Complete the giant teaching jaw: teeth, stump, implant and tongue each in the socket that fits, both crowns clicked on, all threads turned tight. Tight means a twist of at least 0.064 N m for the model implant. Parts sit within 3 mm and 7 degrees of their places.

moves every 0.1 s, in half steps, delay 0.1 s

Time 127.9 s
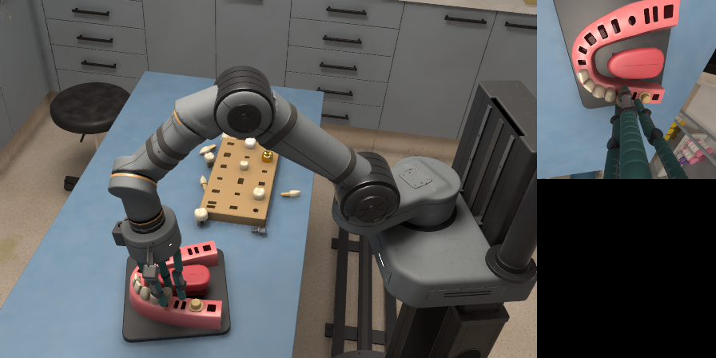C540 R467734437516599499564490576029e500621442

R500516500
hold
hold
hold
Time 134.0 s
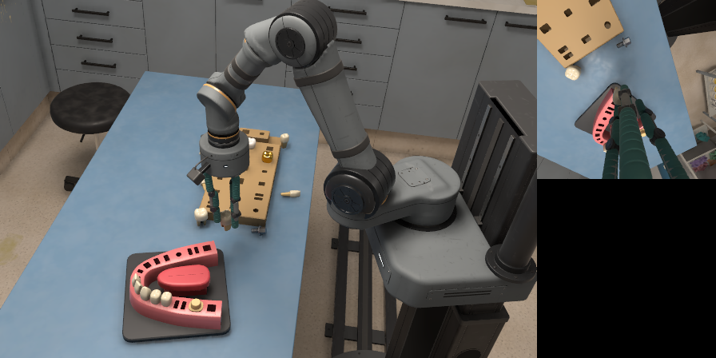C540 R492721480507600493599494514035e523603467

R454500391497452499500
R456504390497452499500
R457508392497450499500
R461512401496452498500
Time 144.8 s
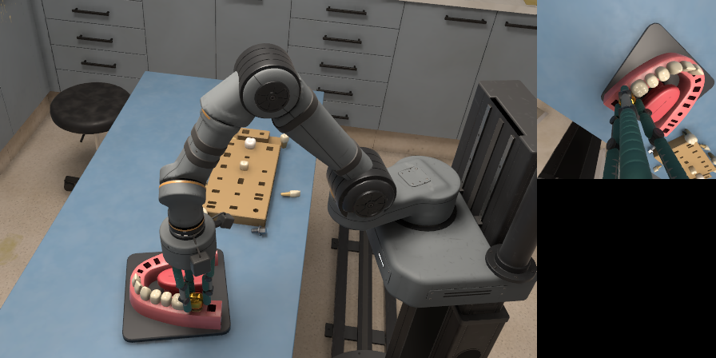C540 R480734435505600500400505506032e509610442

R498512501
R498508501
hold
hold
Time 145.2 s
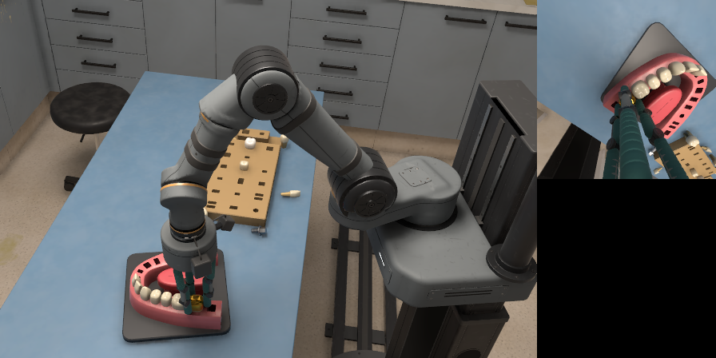C540 R480735435504600500400504506032e508611442

R498498501
R498490501
R500490500
hold
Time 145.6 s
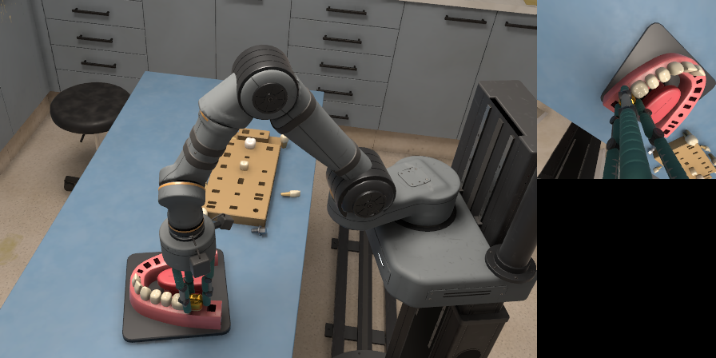C540 R479734435505600500400505506032e508611442

hold
hold
R500506500
R500510500500500500510
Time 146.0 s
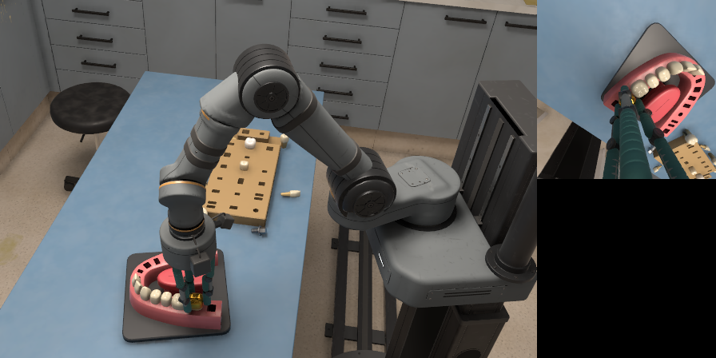C540 R480734435505600500400505506032e509611442

R500508500500500500507
hold
hold
R500496500
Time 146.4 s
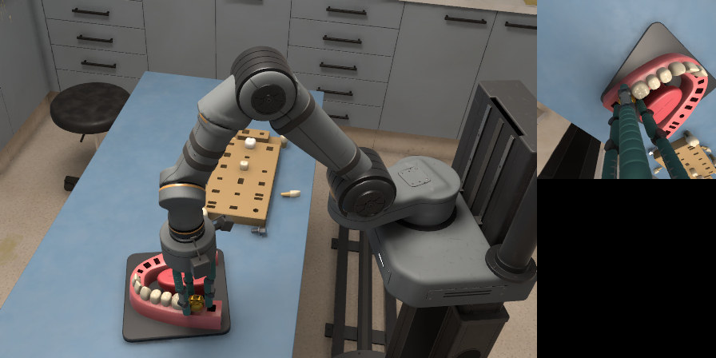C540 R480736435505600500400505506039e508611442

R498478501
R498462504500504500505
R498462516500522500500
R501472533503544501500
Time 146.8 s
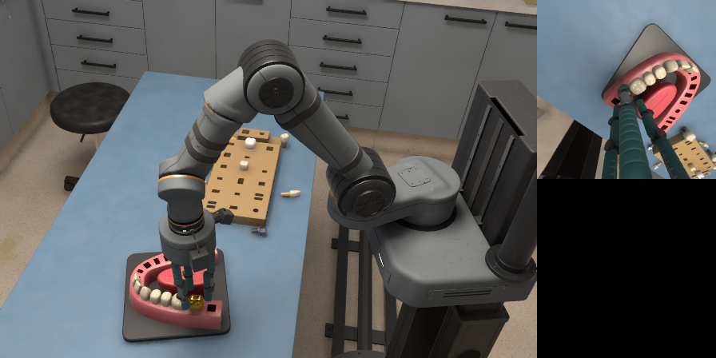C540 R479730436504600500401504509041e510609443

R500480562503564501500
R498484588503574501500e513492544
R498486609503578501500
R500490615503578501500
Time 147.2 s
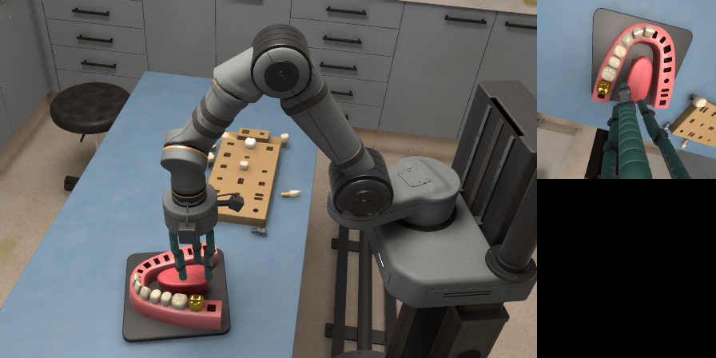C540 R479726451504600500416503555044e514606450

R499494621503578501500
R497498622503574501500
R498500624504572499500
R500500623504572499500
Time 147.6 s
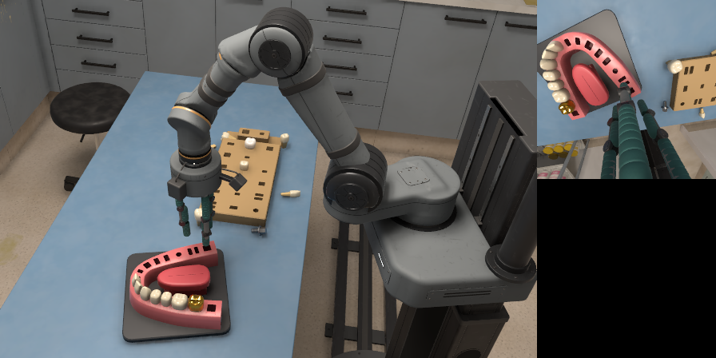C540 R478724476503600499459502591044e514606465

R497500622503572501500
R497502622504570502500
R499506621504570502500
R499506621503570501500
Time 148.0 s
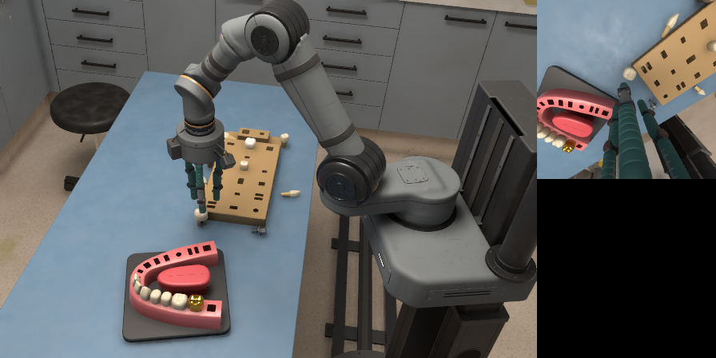C540 R478725503503600500512500599044e513608481

R497508622501570502500
R495510623502572503500
R497512622504572502500
R499514621504574502500
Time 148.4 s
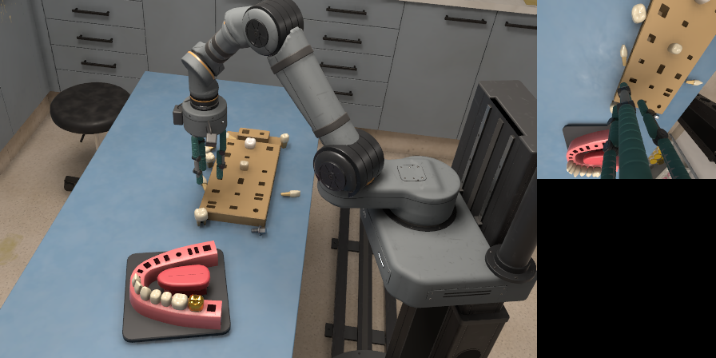C540 R477727529502600499561500579044e512614498

R497518615502576503500
R497520610501576502500
R497524593501570502500
R497526572502562503500
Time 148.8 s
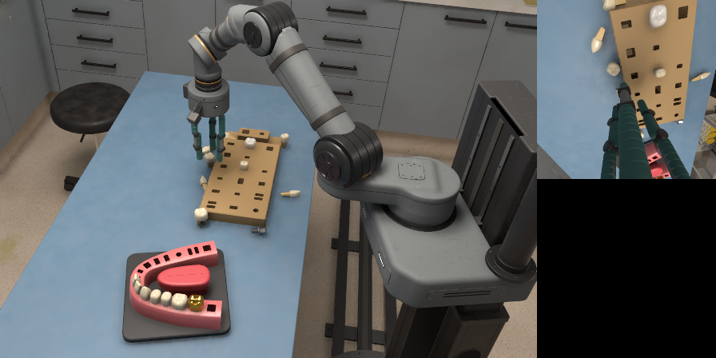C540 R477731553502600498594499535044e511624515

R497524543504548502500
R497520521504534502500
R497514507501518502500
R498504504501506502500
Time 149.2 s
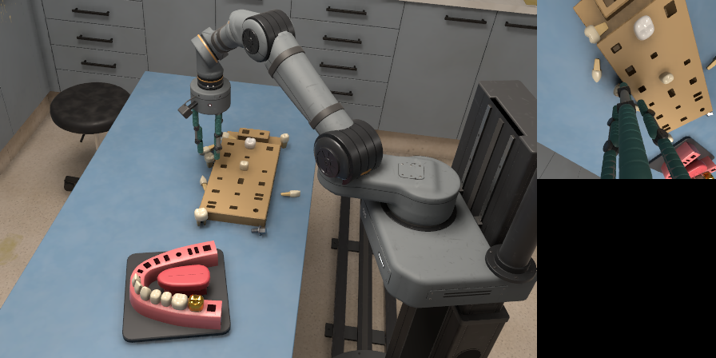C540 R477736561501600499600499502044e510632523

R498500501
hold
hold
hold
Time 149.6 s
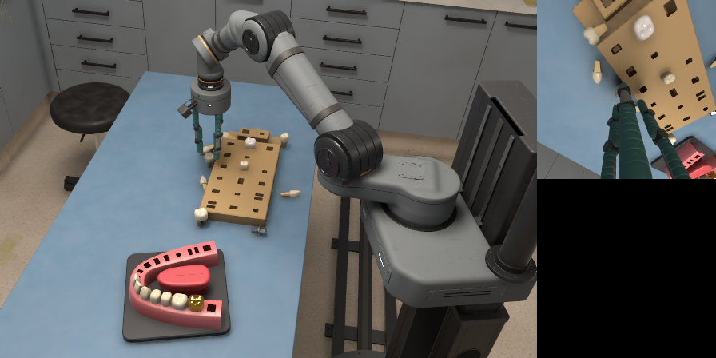C540 R477736562500600499600500501044e510632523

R500522500
R499540498
R497534499
R498516501500500500485
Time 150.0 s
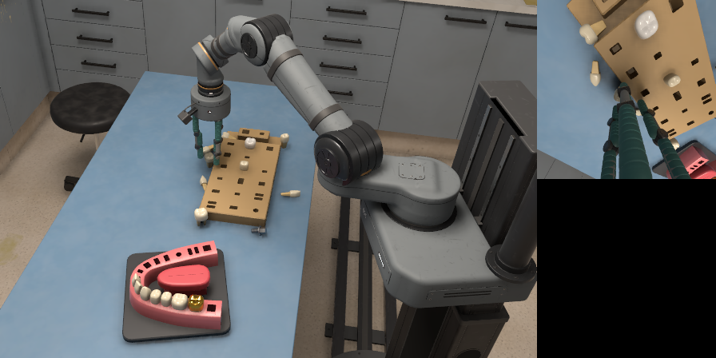C540 R477742561500600499600500501044e509635524

hold
hold
hold
hold
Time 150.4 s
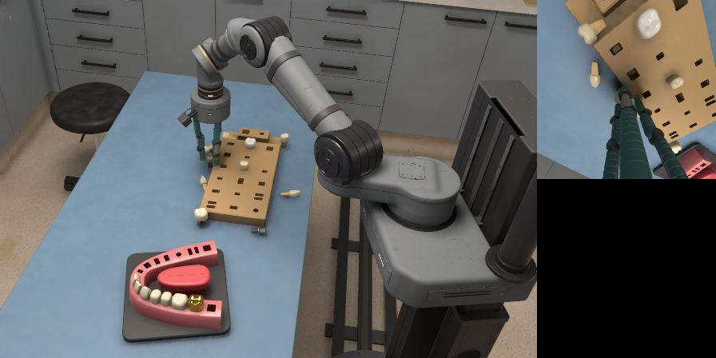C540 R477742562500600499600500501031e509636525

R499490498
R501474497500500500497
R502448489
R504428473
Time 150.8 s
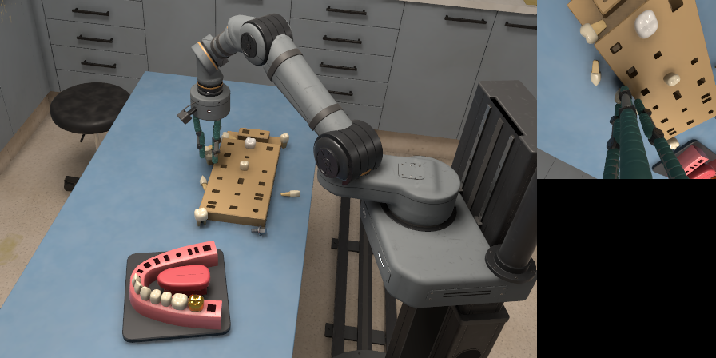C540 R477739561500600499600500501031e509634524

R507416445
R510418417500496500500
R512430396499486498500
R513444386499476498500
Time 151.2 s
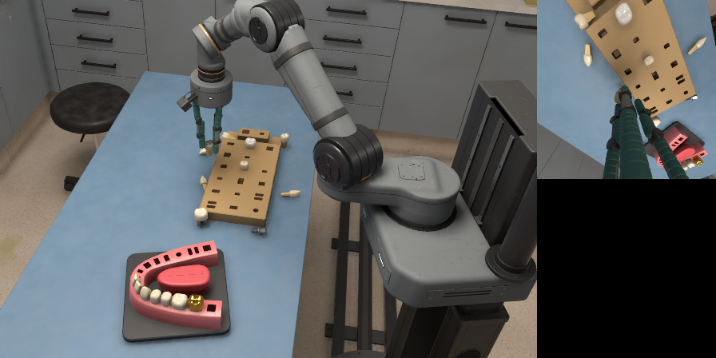C540 R478722548499600500600501504031e513621512

R515456382498470497500
R516466379499468496500
R515472377499466496500
R512476374499464498500
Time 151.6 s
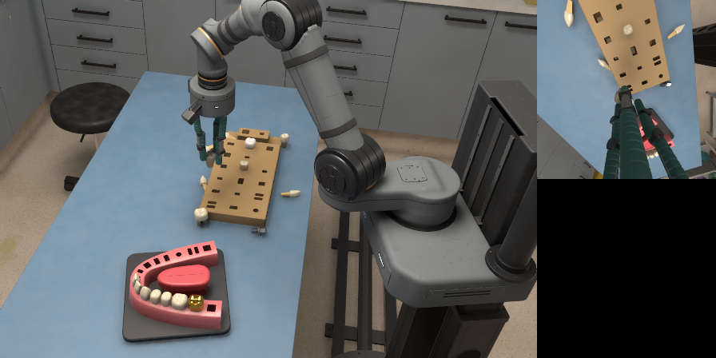C540 R481712523500600501597500526031e519608492

R514482373497462499500
R515488375498462497500
R515494375498464497500
R512498374499464498500
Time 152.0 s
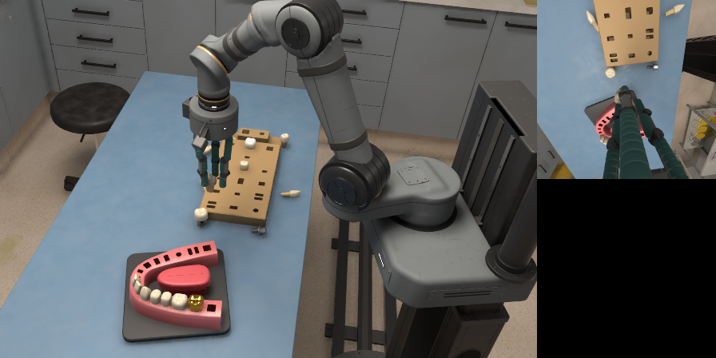C540 R484709496500600501586500551031e525601473

R513502376499464498500
R512504374499464498500
R512510374497464499500
R513518376497466499500e513502433
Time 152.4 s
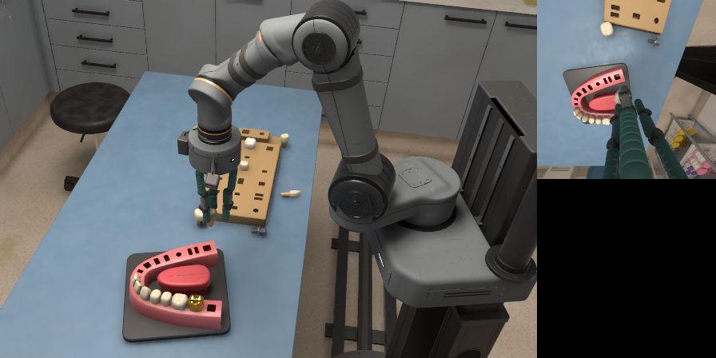C540 R487709469500600501569499572031e531599458

R513528379499470498500
R513536383500474500500
R508546401498484501500
R507552423
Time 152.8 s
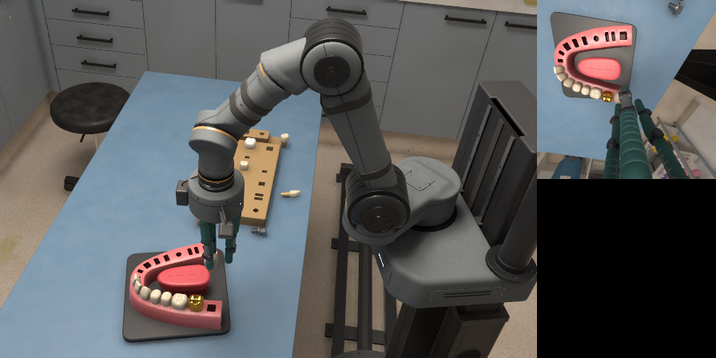C540 R490716444501600501552499585031e532600444

R505554453
R502546474
R499528491
hold
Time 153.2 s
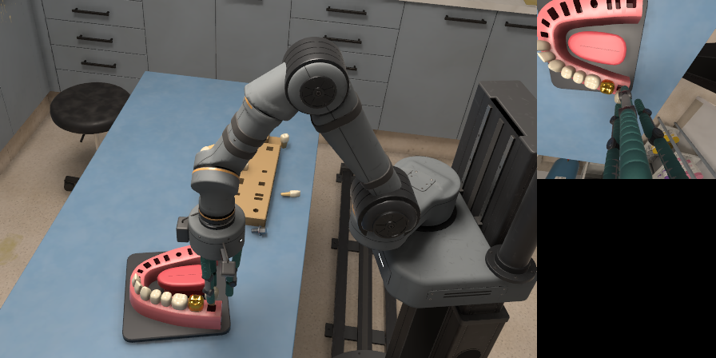C540 R491727434501600500552499586031e526604437

hold
hold
R500506500
R500514500499500498500
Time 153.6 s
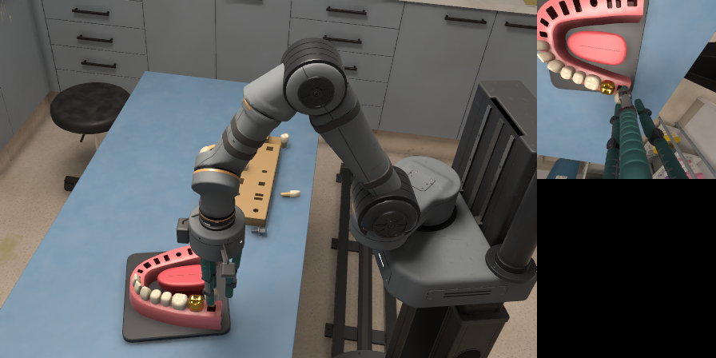C540 R491727435500600500552500585031e525605437

R500516500
R498516501
R500522500
R500528500
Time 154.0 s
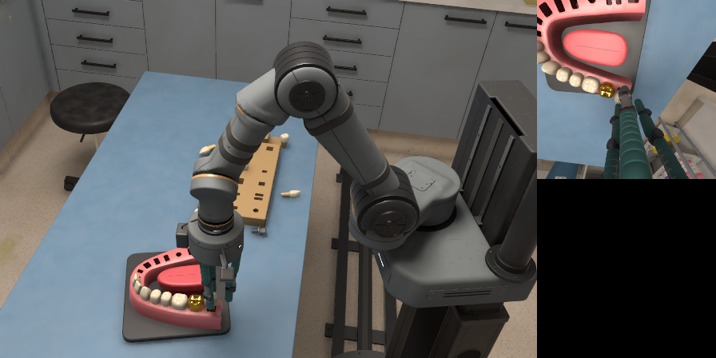C540 R491731435501600500552500585031e523606437

R500524500
R500514500
hold
hold
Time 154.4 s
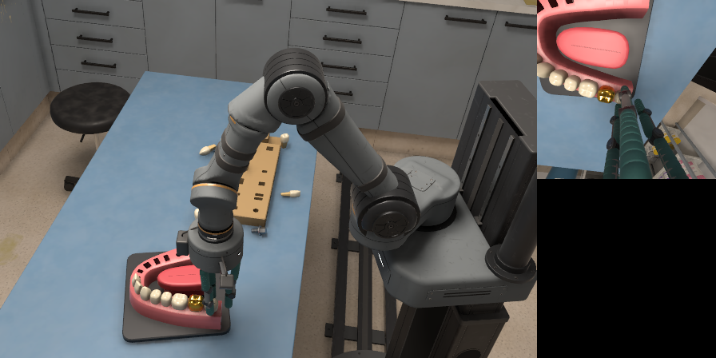C540 R491735435501600500552500585031e519609437

R500500500
hold
R500500500500500500507
hold
hold
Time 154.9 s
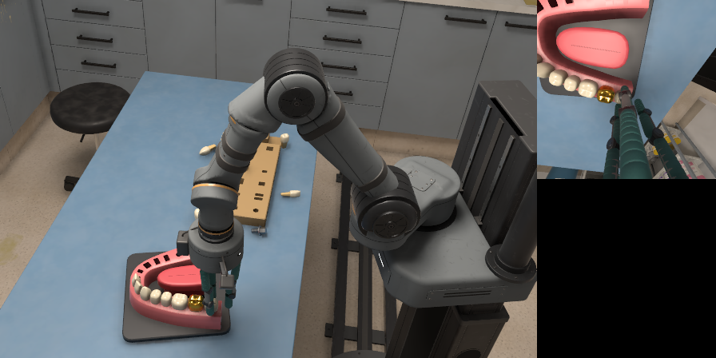C540 R491735435501600500552500585032e519609437

hold
R500498500
R500486500
R501476502498504501492
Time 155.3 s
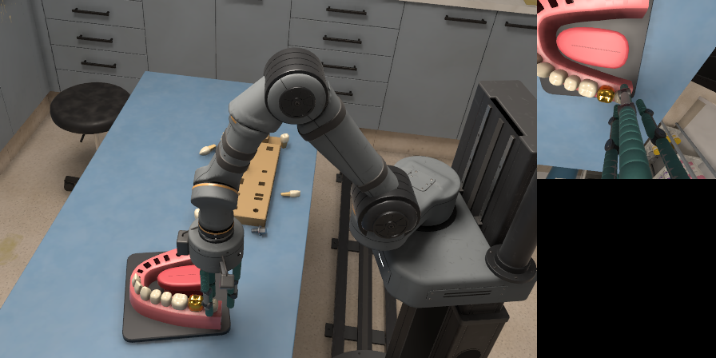C540 R491735435501600500552500585038e519609437

R506476513497522507500
R516484528496542512500
R527490547495556518500
R537494562491562518500e555484533
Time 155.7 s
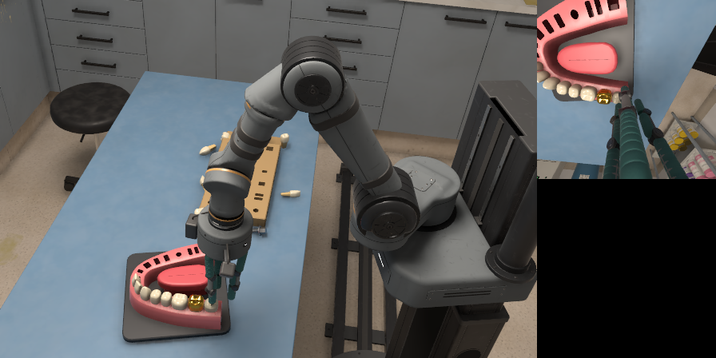C540 R493730439494600498569506572030e525605439

R537498567489558517500
R535500561492548513500
R532504556492542510500
R533506560491544511500e547512531
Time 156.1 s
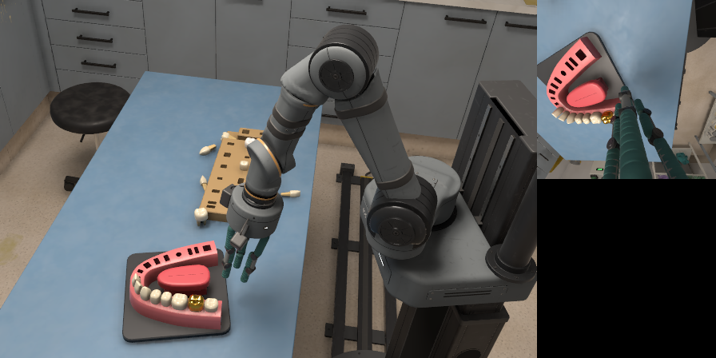C540 R500729452481598495590520539030e537603446

R537506569487548513500e554514541
R540504579484550513500e553514551
R546506587481556515500e554516563
R551508598477564516500e551520577
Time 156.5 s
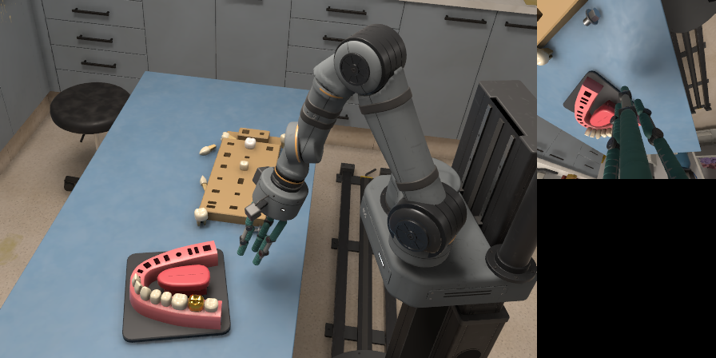C540 R509730467469595493595531502030e549606455

R550510604472564516500e542520592
R546510599471558514500e524516604
R545512593470554513500e520518614
R545514593468554514500e534526619
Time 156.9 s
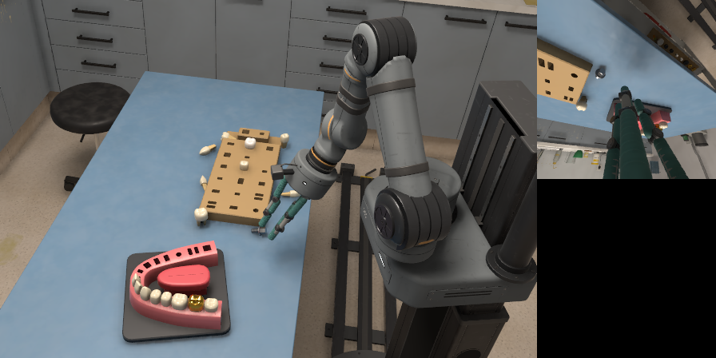C540 R519732488454588491580537453030e557610474

R548514598464556514500e549536617
R551516603458558513500
R551518603454558514500
R548520600452556515500
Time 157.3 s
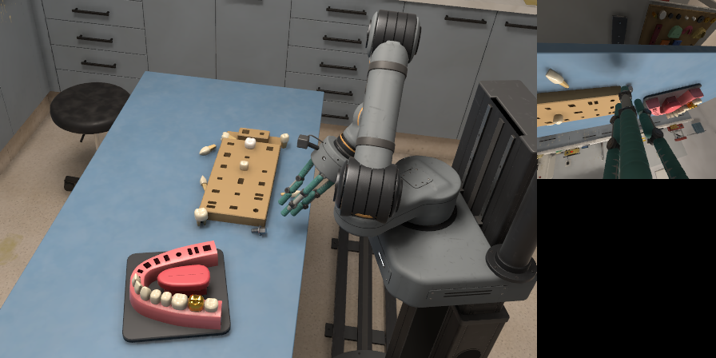C540 R529735509441580488549524417030e567618499

R544520598450556514500
R539522592448552513500
R531522583447550511500e551566588
R520522566452544510500e545556575
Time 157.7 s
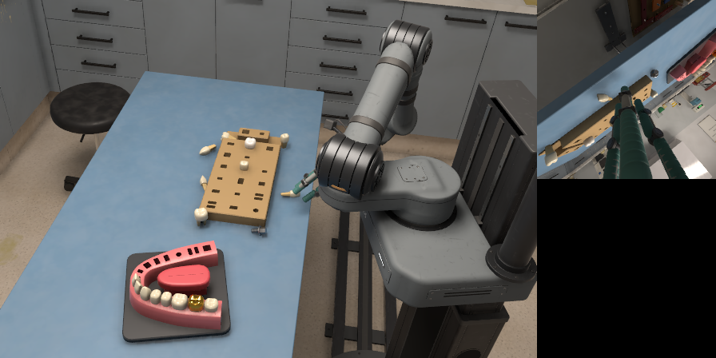C540 R537740529428568485512491401030e580632519

R510522551458538509500
R500518529467528508500
R493514512477518506500
R493506504489510502500
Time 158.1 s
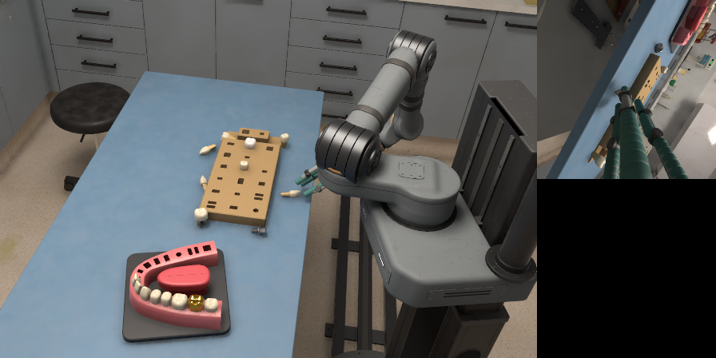C540 R539744538420558484490461408030e588644533

hold
hold
hold
R483514497500504500500
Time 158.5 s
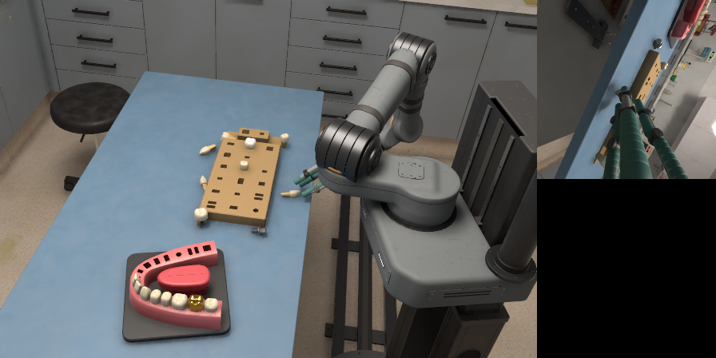C540 R538744539420557485487459410030e588645534

R468524495500508500500
R471520496500506500500
R486508497500502500489
R496502501
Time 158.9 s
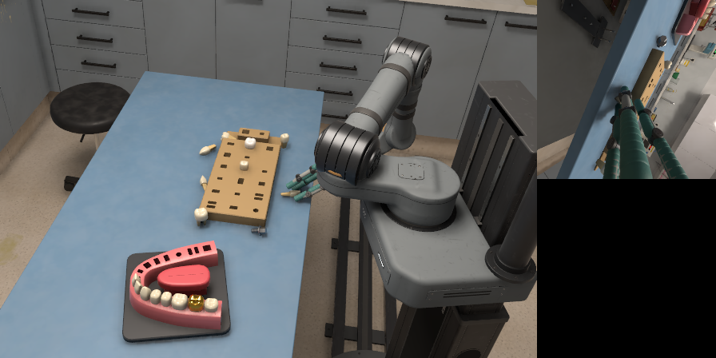C540 R534748538419557488484459410030e586648534

hold
hold
hold
hold
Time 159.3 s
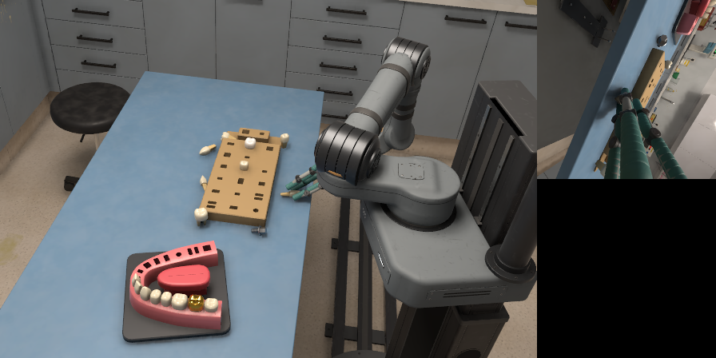C540 R533748538419557488484459410023e586648534

R500498500500502500495
R500490500
R499478498503498501500
R494470494516482499500
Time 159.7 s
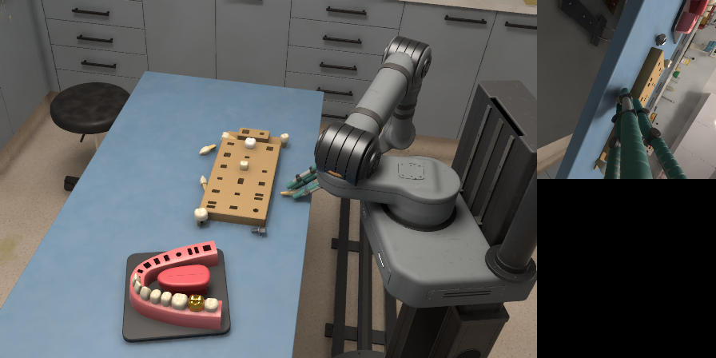C540 R533747538419557489483459410022e586647533

R488470489531466496500
R474470479543452496500
R465470468549444498500
R456474459550440500500
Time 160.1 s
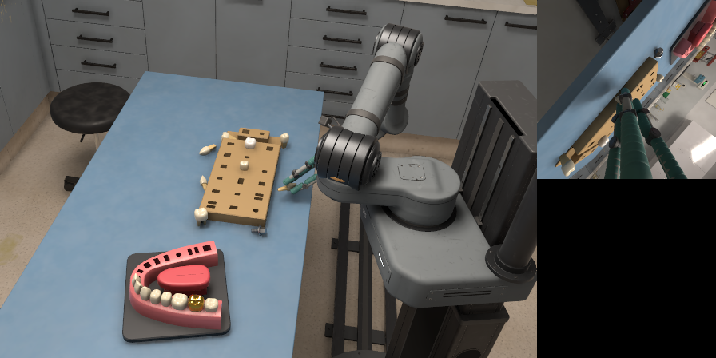C540 R529740535425563482509483402022e579639530

R454476456549438501500
R449480452547436502500
R445482450544436504500
R443482447542434506500
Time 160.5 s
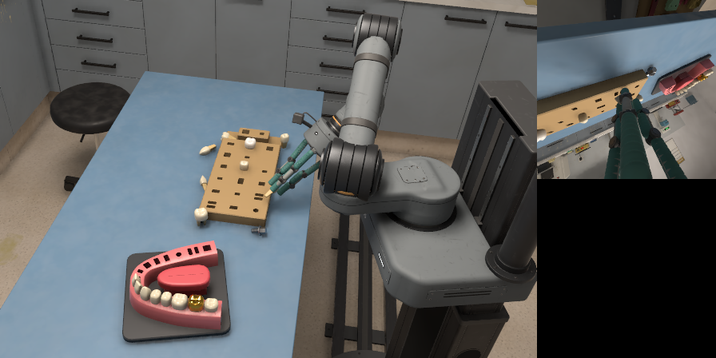C540 R519735525434571474553518417022e565629522

R443484447540434507500
R442486445539432508500
R442486445535432510500
R441486443534430511500
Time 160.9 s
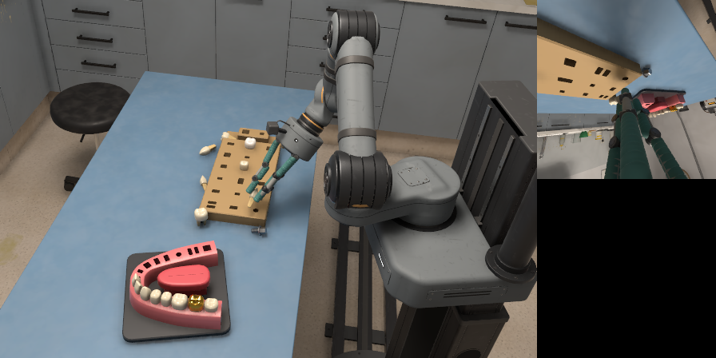C540 R507732513446577466583541461022e551624512

R441488443532430512500
R441490443529428514500e447498449
R441492443524428515500
R440492442523428516500
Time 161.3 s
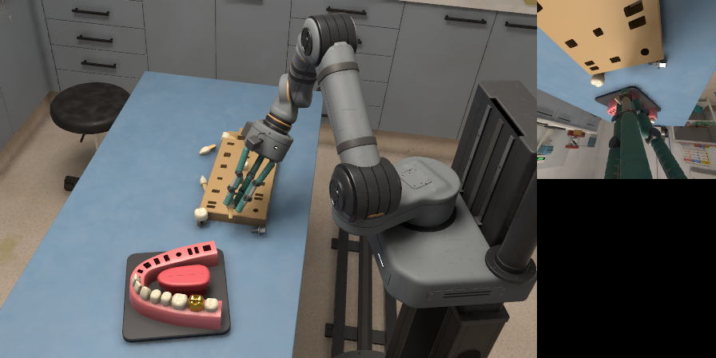C540 R494730501459581458584552518022e538621501

R438492443521428517500
R438494443518428519500
R438496443516426521500
R439496444513426523500
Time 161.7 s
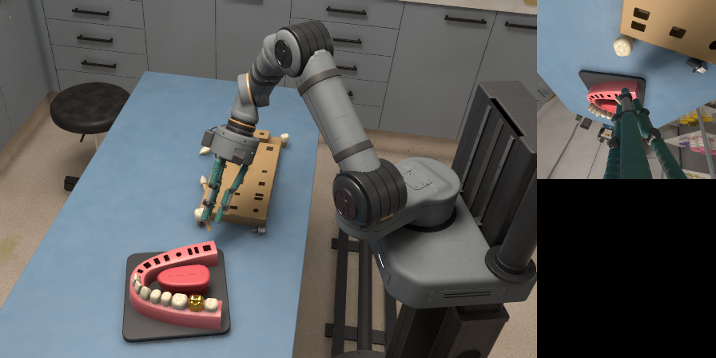C540 R481728489473583452553554565022e526622493

R439496444511426524500
R439496444507426524500
R442498445504426524500
R443498447501428526500
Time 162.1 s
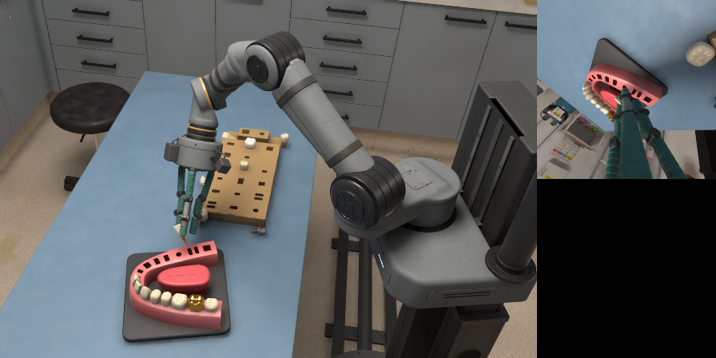C540 R468727476489584447500554584022e513626487

R444500448499428527500
R445502450496426529500
R446502452493426529500
R448504455490428528500
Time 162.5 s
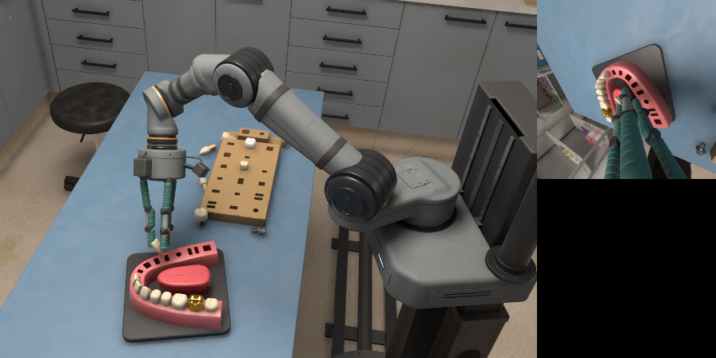C540 R456728465503582443445549568022e499634484

R453506459488430529500
R463508467486438529500
R473508474485446524500
R482508483487458521500
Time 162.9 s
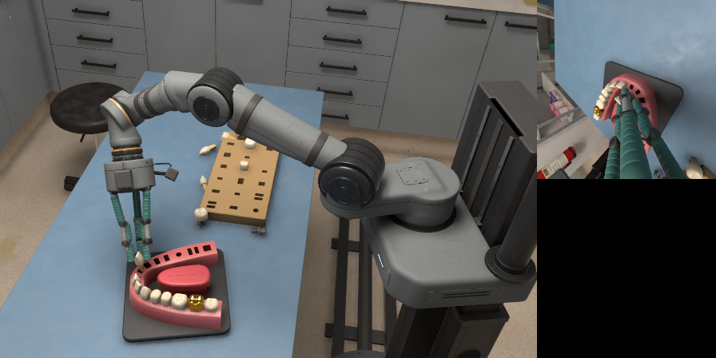C540 R448729457517579441412539527022e487644483

R490508492491468516500
R496504498494484509500
hold
hold
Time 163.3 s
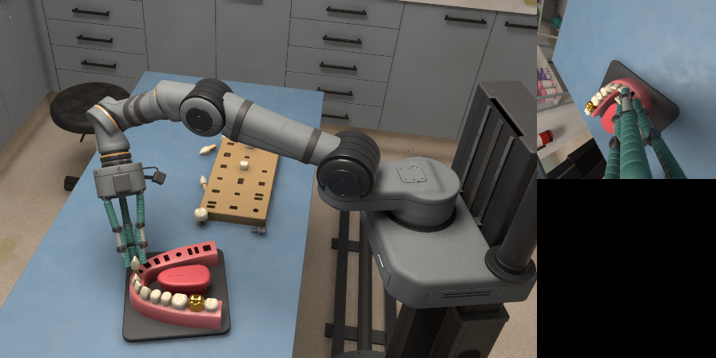C540 R446730456522577440405532507022e483651485

hold
R499502498506494501500
R498504497511488502500
R499506496509492503500
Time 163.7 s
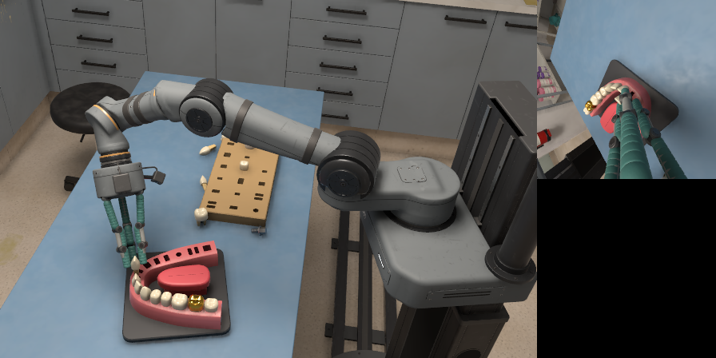C540 R446730456523578442405531505022e483651484

R501510497
R500512500500500500500
R499514503
R499512503
